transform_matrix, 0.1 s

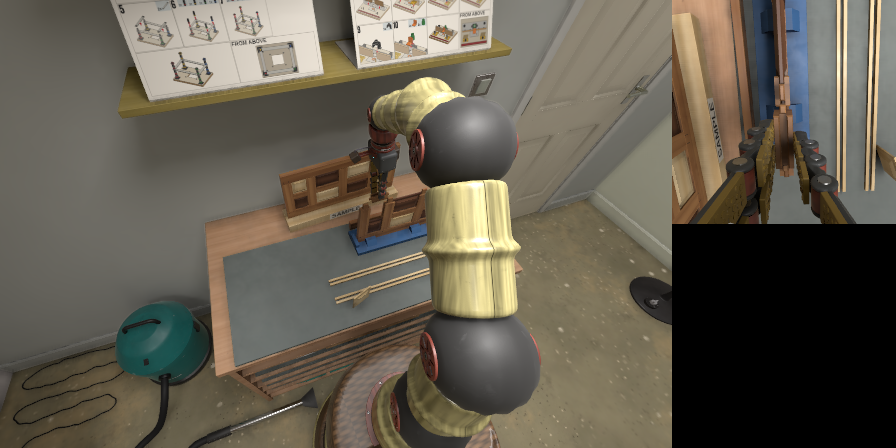R 600 -204 287, -1 -8 -100, -100 5 0, 17. Camera 48 162 947, 57 -22 -79, -36 -93 0
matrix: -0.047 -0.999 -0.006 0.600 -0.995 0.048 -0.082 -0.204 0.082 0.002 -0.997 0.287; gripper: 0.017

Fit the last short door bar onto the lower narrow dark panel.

matrix: -0.039 -0.999 -0.006 0.599 -0.996 0.039 -0.082 -0.204 0.082 0.003 -0.997 0.283; gripper: 0.009
